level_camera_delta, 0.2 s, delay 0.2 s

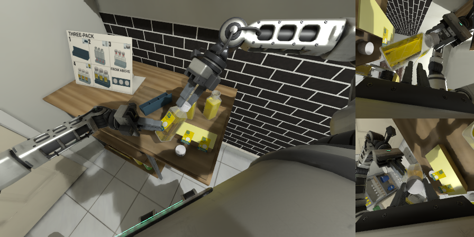R 23 271 273, -53 77 -35, 60 64 49, 42. L -62 320 219, 98 -3 -19, -3 -100 -2, 12. Base. Head -24 52. Camera 499, 0 79 61, 100 0 0

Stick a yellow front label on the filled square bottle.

R500498500499500501490 L496504498500500500501
